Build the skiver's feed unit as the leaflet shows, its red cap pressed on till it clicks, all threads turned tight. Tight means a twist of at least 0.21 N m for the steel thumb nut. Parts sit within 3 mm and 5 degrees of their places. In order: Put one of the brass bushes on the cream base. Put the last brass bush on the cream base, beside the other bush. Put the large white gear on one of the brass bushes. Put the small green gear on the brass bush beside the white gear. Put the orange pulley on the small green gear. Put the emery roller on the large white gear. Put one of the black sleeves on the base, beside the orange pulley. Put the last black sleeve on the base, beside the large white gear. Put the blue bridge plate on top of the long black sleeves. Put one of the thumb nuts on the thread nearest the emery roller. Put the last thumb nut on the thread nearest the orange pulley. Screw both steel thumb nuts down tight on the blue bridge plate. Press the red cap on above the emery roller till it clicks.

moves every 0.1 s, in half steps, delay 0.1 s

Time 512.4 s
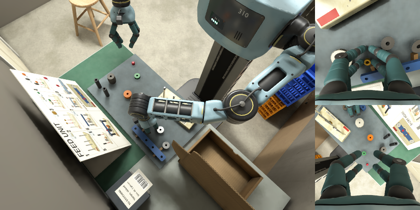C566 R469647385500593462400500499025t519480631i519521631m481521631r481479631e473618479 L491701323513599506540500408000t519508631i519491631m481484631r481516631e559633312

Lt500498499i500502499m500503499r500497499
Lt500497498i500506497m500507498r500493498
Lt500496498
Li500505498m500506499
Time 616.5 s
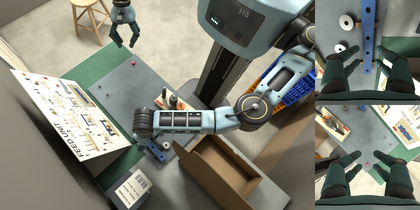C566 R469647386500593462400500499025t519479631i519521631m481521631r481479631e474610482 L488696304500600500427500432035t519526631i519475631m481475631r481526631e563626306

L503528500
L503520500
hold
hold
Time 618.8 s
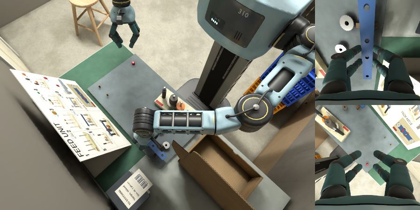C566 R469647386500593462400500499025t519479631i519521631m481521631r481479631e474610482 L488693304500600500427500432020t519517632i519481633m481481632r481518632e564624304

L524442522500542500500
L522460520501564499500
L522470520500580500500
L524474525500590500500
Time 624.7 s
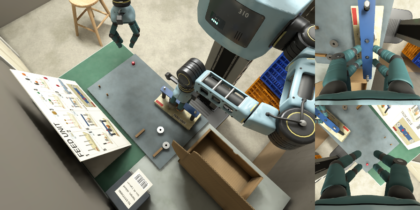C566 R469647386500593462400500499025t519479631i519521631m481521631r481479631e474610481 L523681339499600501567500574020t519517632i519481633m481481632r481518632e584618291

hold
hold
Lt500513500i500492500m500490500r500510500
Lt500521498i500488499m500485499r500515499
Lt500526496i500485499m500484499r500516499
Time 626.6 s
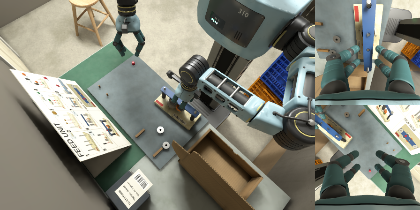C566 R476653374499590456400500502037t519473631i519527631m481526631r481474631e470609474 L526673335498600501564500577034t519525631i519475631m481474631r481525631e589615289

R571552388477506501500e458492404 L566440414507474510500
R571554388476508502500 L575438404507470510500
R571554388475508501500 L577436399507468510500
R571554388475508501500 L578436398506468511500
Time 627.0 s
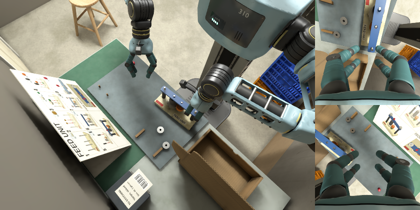C566 R485660358496585447400499506037t519473631i519527631m481526631r481474631e465608462 L535664323493600504553500585034t519525631i519475631m481474631r481525631e605612286

R572554387475506501500 L578434398506470511500
R570552385475506501500 L578434398505470513500
R572552387473506502500e503552370 L577434399505470513500
R568554388473508502500e515562375 L573438404505470513500
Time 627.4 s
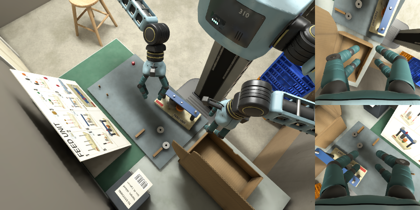C566 R496669339494577437400500510037t519473631i519527631m481526631r481474631e461613441 L548654306484599506538500593034t519525631i519475631m481474631r481525631e629611288

R565554391472510504500e526568380 L567444412503472511500
R553552402475508504500 L554466430503478508500
R540548412479506502500 L540490450502484504500
R527546421 L523504472500490503500
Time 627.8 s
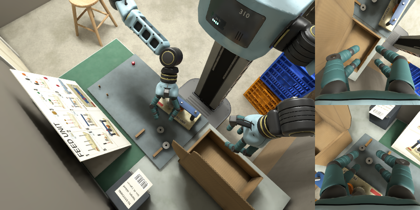C566 R506678321489568427401500515037t519473631i519527631m481526631r481474631e465623421 L558646292477597506524500597034t519525631i519475631m481474631r481525631e644611295

R515546427
R509548432
R503548432
R497548435
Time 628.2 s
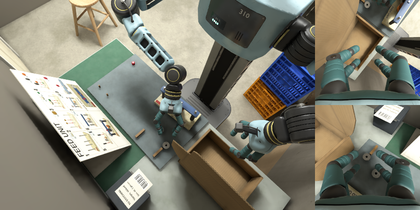C566 R509686308488565425401500516037t519473631i519527631m481526631r481474631e470630410 L560647289476597505521500598034t519525631i519475631m481474631r481525631e647612297

R493546439
R494532459 L500498503
L500498503
R498504496
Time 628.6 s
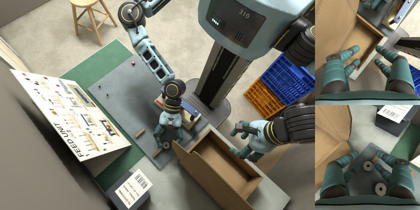C566 R508692299488565425401500516037t519473631i519527631m481526631r481474631e476634403 L560647289476597505520500598034t519525631i519475631m481474631r481525631e647612297

hold
hold
hold
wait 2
R497500506 L497498506
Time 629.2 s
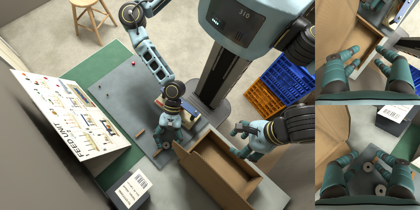C566 R508693298488564424401500516037t519473631i519527631m481526631r481474631e477635403 L560647289476597505521500598034t519525631i519475631m481474631r481525631e647612297

hold
hold
hold
hold
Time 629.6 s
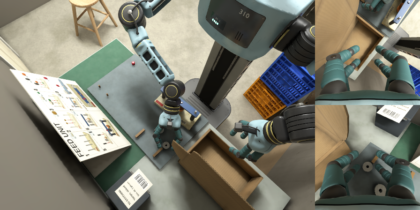C566 R508693299488564424401500515037t519473631i519527631m481526631r481474631e476635403 L560647289476597505521500598034t519525631i519475631m481474631r481525631e647611297

R497502500
R497506497
R497514497
R499520499
R500522500
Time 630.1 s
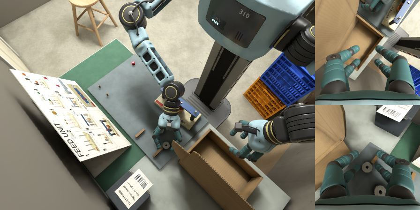C566 R507695298488565424401500516037t519473631i519527631m481526631r481474631e477635403 L560647289476597505521500598034t519525631i519475631m481474631r481525631e647611297

R500522503
R500516503
hold
hold
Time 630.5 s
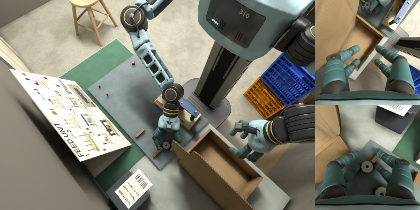C566 R507698298488564424401500515037t519473631i519527631m481526631r481474631e478637402 L560647289476597505521500598034t519525631i519475631m481474631r481525631e647611297

hold
hold
R500498500
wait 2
R500498500
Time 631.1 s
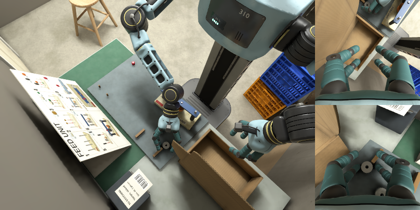C566 R507698297488564424401500516037t519473631i519527631m481526631r481474631e478638402 L560647289476597505521500598034t519525631i519475631m481474631r481525631e647611297

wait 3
Rm500492500r500508500
Rm500490500r500510500
hold
Rr500507499
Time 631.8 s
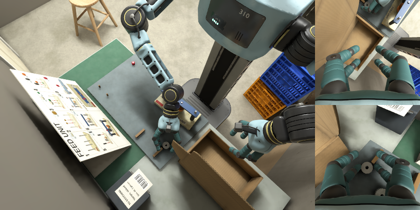C566 R507698297488564424401500516037t519473631i519527631m481521631r481478631e478638402 L560647289476597505521500598034t519525631i519475631m481474631r481525631e647611297

Rm500492498r500510498
Rm500489497r500513497
R500498503m500486495r500516496
Rm500483494r500518495
Rm500480492r500519493
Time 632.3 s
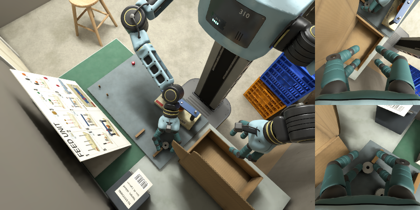C566 R507698297488564424401500516037t519473631i519527631m481521632r481481632e478638402 L560647289476597505521500598034t519525631i519475631m481474631r481525631e647611297

Rm500478491r500520492
hold
hold
Re503512503
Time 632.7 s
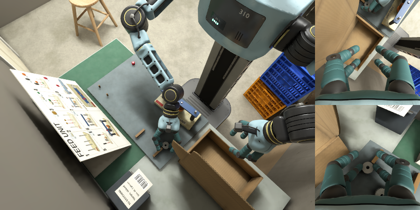C566 R507698297488564424401500516037t519473631i519527631m481520632r481481632e478638402 L560647289476597505521500598034t519525631i519475631m481474631r481525631e647611297

Re509540517
Re518568528
Re528584534
Re537588534
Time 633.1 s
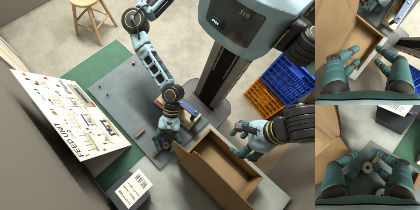C566 R508698297488565425401500515037t519473631i519527631m481520632r481481632e479642404 L560647289476597505521500598034t519525631i519475631m481474631r481525631e647611297

R499492507e537578531 Lt500495500i500505500m500506500r500495500
R499468513e519546526
R498446526499496501500 Lt500495500m500506500r500495500
R495436550499482501500 Lt500498500m500504499
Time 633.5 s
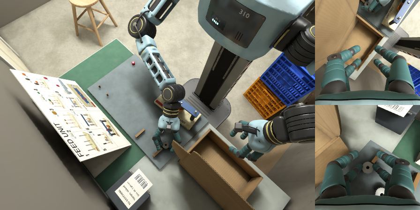C566 R507697298489565425401500515037t519473631i519527631m481520632r481481632e484655410 L560647289476597505521500598027t519522631i519478631m481478631r481522631e647612297

R493436575499466501500 L492504509499494499500t500489496i500517494m500518493r500483494
R491438601500454500500 L466518523498480496500t500498499i500503499m500504499r500497499
R490436616499448499500 L435532535500462492500t500501501i500499501m500498501r500501501
R491434625499444499500 L407546548500446489500
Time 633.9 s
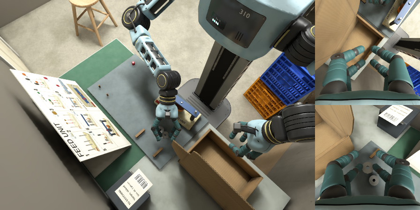C566 R507685310502564423400499497037t519473631i519527631m481520632r481481632e472648424 L557648291477597503515500599011t519515629i519487629m481488629r481513629e643611294

R491434628500444500500 L393554554501438487500e371492454
R491434628501442499500 L386558558501432487500
R491434628501444499500 L385560560501430487500
R492432626501444499500 L384560561502430489500
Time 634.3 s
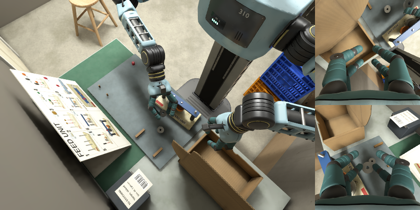C566 R505676328522564427404499470037t519473631i519527631m481520632r481481632e465638439 L542656297484599498485499599020t519518631i519482631m481482631r481518631e627611288

R494434622501444499500 L384560561502430489500
R494444609500446497500 L384560561505430488500
R498464591500452497500 L388562557507428490500
R500500565500468497500 L399564551509424490500
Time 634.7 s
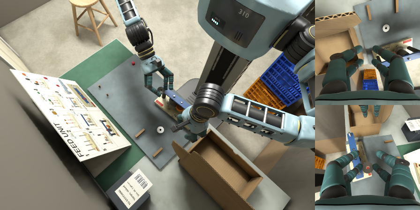C566 R504666348543565437418499443037t519473631i519527631m481519632r481481632e464627457 L523666306493600496448500585021t519519631i519481631m481482631r481518631e601612287

R500526541 L415566542510428493500
R502528521 L435568532507448495500
R502516510 L450570525
R504504504500498500500 L464574518
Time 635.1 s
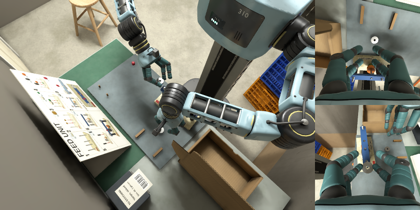C566 R503668356552564444427500432037t519473631i519527631m481520632r481481632e466627463 L508677314500600500419500559021t519519631i519481631m481482631r481518631e582617292

L475578512
R503500500 L485580508
L493574505
L499550501
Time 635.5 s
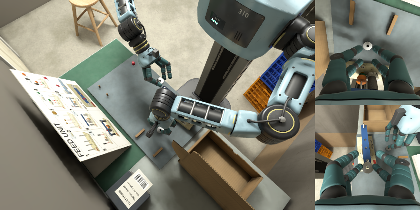C566 R504668357552564444427500431037t519473631i519527631m481520632r481481632e466627464 L502690316500600500417500555021t519519631i519481631m481482631r481518631e575623296

hold
hold
hold
hold
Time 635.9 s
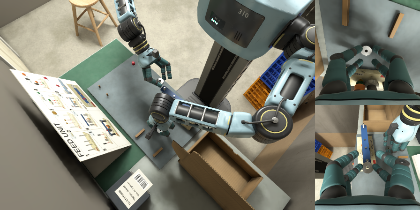C566 R504668357552564444427500431037t519473631i519527631m481520632r481481632e466627463 L502696317500600500417500556021t519519631i519481631m481482631r481518631e575626297

hold
L504500498
R504500498 L506498497
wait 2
R503498500
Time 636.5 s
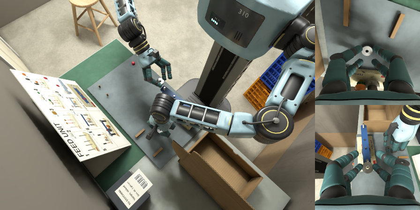C566 R504668357552564444427500431037t519473631i519527631m481520632r481481632e466627463 L502696316500600500417500556021t519519631i519481631m481482631r481518631e575626297

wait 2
R515498489
R525498479
R529500475
R523500478
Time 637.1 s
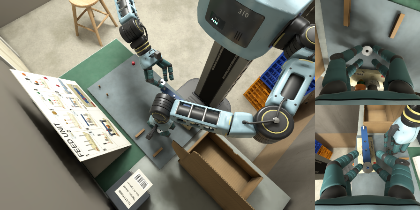C566 R506668355553564444427500431037t519473631i519527631m481520632r481481632e466628462 L502696316500600500417500556021t519519631i519481631m481482631r481518631e575626297

R516504485
R510504493
R506508497
R503510500
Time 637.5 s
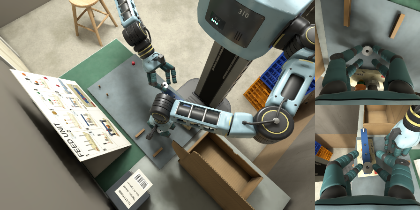C566 R508669352552564444427500431037t519473631i519527631m481520632r481481632e465629458 L502696316500600500417500556021t519519631i519481631m481482631r481518631e575626297

R503512500
R501514501
hold
hold
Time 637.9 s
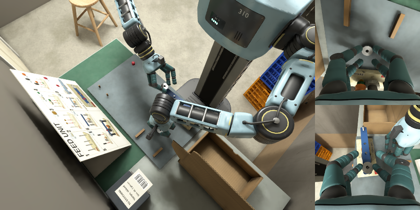C566 R508672352552564444427500431037t519473631i519527631m481519632r481481632e465630458 L502696316500600500417500556021t519519631i519481631m481482631r481518631e575626297

hold
hold
R503504500
R503508500
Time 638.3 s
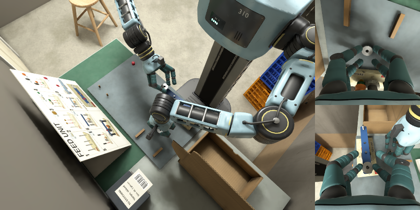C566 R508672352552564444427500431037t519473631i519527631m481519632r481481632e465630458 L502696316500600500417500556021t519519631i519481631m481482631r481518631e575626297

R503508500
hold
hold
hold
Rm500509500r500493500
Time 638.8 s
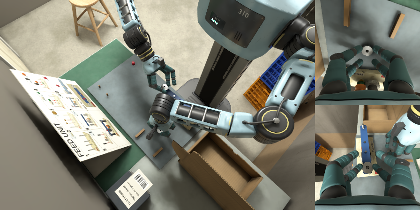C566 R508673352552564444427500431037t519473631i519527631m481519632r481481632e465630458 L502696316500600500417500556021t519519631i519481631m481482631r481518631e575626297

Rm500515499r500488500
Rm500516499r500484499
R504500501m500511499r500490499
Rm500499500r500500499
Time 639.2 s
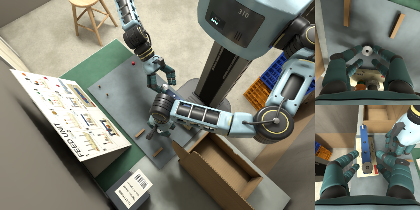C566 R508673352552564444427500431037t519473631i519527631m481534631r481468632e465630458 L502696316500600500417500556021t519519631i519481631m481482631r481518631e575626297

Rm500494500r500505499
hold
Rm500496500
Rr500502500
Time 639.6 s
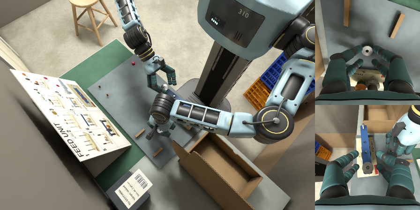C566 R508673352552564444427500431037t519473631i519527631m481528631r481472631e465631458 L502696316500600500417500556021t519519631i519481631m481482631r481518631e575626297

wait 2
L501504499
L500508494
L500516494
L501520496
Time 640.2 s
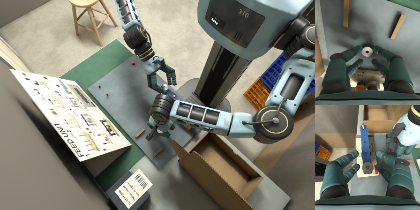C566 R508673352552564444427500431037t519473631i519527631m481528631r481473631e465631458 L502697315500600500417500556021t519519631i519481631m481482631r481518631e575626297

L503526500
L503526503
L503518503
hold
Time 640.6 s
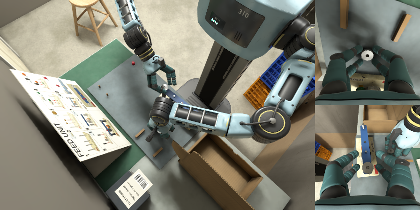C566 R508673352552564444427500431037t519473631i519527631m481528631r481473631e465631458 L502701316500600500417500556021t519519631i519481631m481482631r481518631e575628297

L503502500
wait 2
Lt500494500i500505500m500505500r500494500
hold
Lt500494500i500505500m500505500
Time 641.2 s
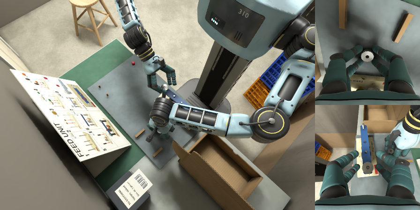C566 R508673352552564444427500431037t519473631i519527631m481528631r481473631e465631458 L502702316500600500417500556019t519517631i519482631m481482631r481517631e575628298

Lt500494500i500505500m500505500r500494500
Lt500494500i500505500m500505500r500494500
Lt500494500i500505500m500505500r500497500
Lt500494500i500505500m500500499r500500499
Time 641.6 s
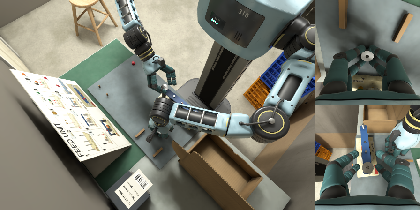C566 R508673352552564444427500431037t519473631i519527631m481528631r481473631e465631458 L502702316500600500417500556005t519510632i519488631m481488631r481511632e575628297

Lt500497498i500504498m500505498r500494498
Lt500496497i500506496m500508496r500491496
Lt500499498i500504498m500506498r500493498
Lt500498499m500506498r500494498
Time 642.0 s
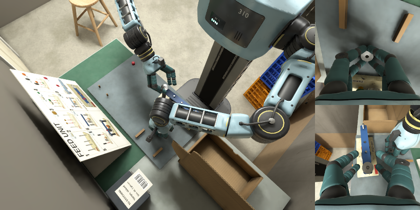C566 R508673352552564444427500431037t519473631i519527631m481528631r481473631e465631458 L502702316500600500417500556000t519506631i519491631m481489631r481509631e575628297

hold
hold
Rm500499500 L504468501
R501496501 L509438502
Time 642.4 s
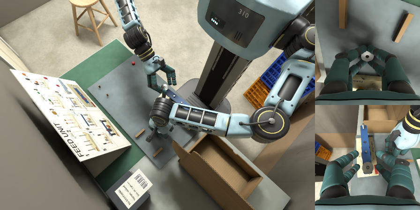C566 R508673352552564444427500431037t519473631i519527631m481528631r481473631e465631458 L502702316500600500417500556000t519506631i519491631m481490631r481508631e575628297

R501478501 L522406509
R503462500503498503500 L539394520t499497499i500504498m500506498r500494498
R503460500513490512500e487474469 L563396529i500505498
R503470500525478526500 L582406538m500507498
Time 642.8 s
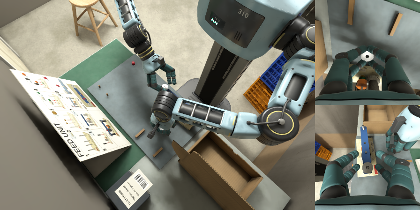C566 R508671352552564444427500431037t519473631i519527631m481527631r481473631e465630458 L505690317499600500417500556000t519506631i519491631m481490631r481508631e578623295

R501482499537464542500 L598422541i500505498r500493497
R501490499545456555500 L607434547
R499496499545452563500 L612440549e566468476
R500498500542452569500 L611446551
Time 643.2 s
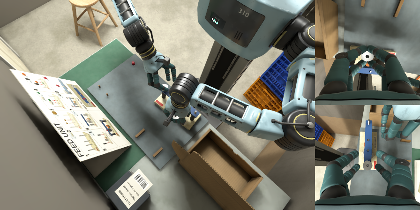C566 R508667353546582465440499420037t519473631i519527631m481527631r481473631e462624446 L518676323499600499417499556000t519506631i519492630m481491631r481508631e588617290

R501500501537452572500 L605454548
R503504503533454571500 L591470543
R503514503522464556500 L568500533
R500524503514476538500 L543526521
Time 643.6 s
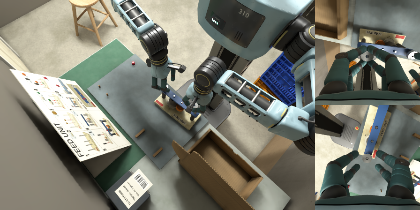C566 R507668353512599495467500406037t519473631i519527631m481527631r481473631e464615421 L537668332499600499417499556000t519506631i519492630m481491631r481507631e600613287

R500522503 L522532512
R499514504502494507500
hold
hold
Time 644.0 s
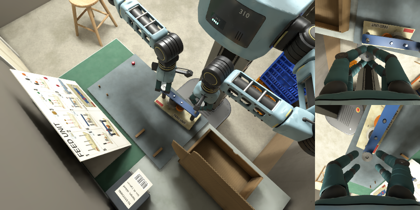C566 R507671353500600500474500403037t519473631i519527631m481527631r481473631e465615418 L541672333500600500417500556000t519506631i519492630m481491631r481507631e601615286

hold
hold
hold
hold
hold
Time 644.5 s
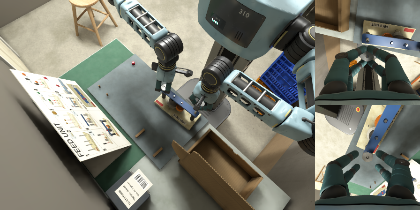C566 R507671354500600500474500403037t519473631i519527631m481527631r481473631e465615418 L541672333500600500417500556000t519506631i519491630m481491631r481507631e601615287

L500500506
R500500503
hold
hold
hold
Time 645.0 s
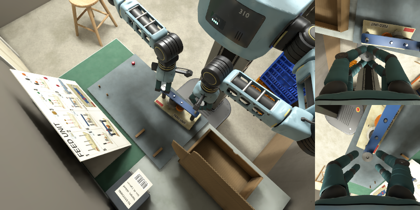C566 R507672354500600500474500403037t519473631i519527631m481527631r481473631e465615418 L541672334500600500417500556000t519506631i519491630m481491631r481507631e601615287

L489498485
L480498471
L476500464
L482500470
